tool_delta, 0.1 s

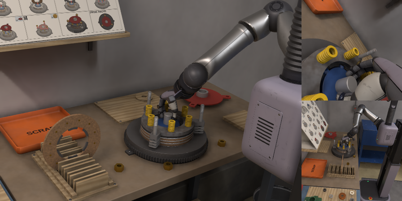R 101 584 1169, 5 100 4, -59 0 81, 33, tips 13 16 104, 20 62 105, 5 62 105, -8 34 56. Base. Camera 676, 3 41 91, 100 -8 0

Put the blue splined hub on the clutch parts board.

R500500500500500500493t500504500i500495500m500496500r500500501 B500500500
